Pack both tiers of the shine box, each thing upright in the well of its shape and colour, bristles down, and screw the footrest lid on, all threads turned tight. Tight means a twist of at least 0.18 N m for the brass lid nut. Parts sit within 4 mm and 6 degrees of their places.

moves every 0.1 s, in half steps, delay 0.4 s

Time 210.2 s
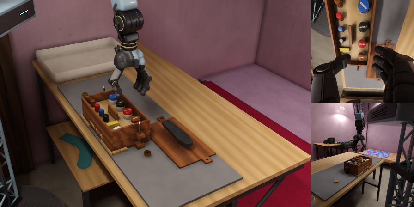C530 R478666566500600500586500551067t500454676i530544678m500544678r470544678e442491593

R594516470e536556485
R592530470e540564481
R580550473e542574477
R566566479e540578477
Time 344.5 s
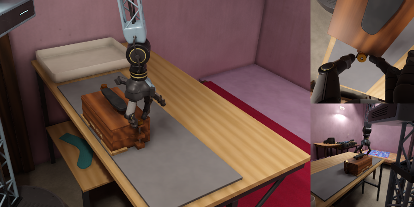C530 R489683540502600503552497585039t500468676i530624657m500530677r470624657e460502536

R498502498
hold
R498502498
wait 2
Rt500501500m500497500
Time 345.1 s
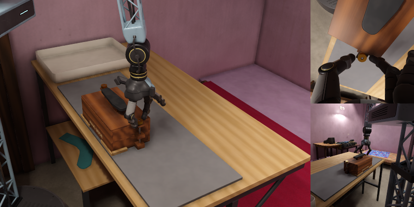C530 R489683540502600503552497585040t500468676i530624657m500531678r470624657e460501535

Rt500505500m500493499
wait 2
Rt500504500m500495500
Rt500504500m500495500
Rt500504500
Rt500504500m500495500
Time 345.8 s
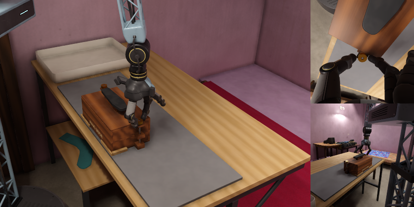C530 R489683540501600503552497585032t500471676i530624657m500527678r470624657e460501536

Rt500504500m500495500
Rt500503499m500494498r500500501
R498502500t500511496i500495504m500482493r500495504
Rt500518492i500493506m500470486r500493506
R498502500500504500500t500520491i500493506m500468485r500493506
R498500500500522500500t500520492i500492506r500492506
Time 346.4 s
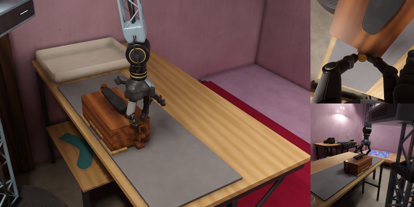C530 R489683540501600503552497585024t500476676i530624657m500523678r470624657e460501536

R498500500500542500500i500492506r500492506
R498500500498552500500i500492506r500492506
R500500498498552500500i500492505m500469486r500492505
R500500500500552500500i500492505r500492505
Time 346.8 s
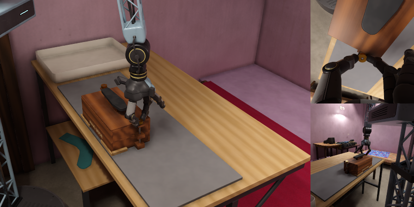C530 R489683540502600503556497583020t500478675i530618663m500521677r470618662e460501536

R500500500500554500500i500493504r500492505
R500500500500554500500i500493504r500492505
R500500500500550500500i500494503r500492504
R500500500500530500500i500495502r500496502
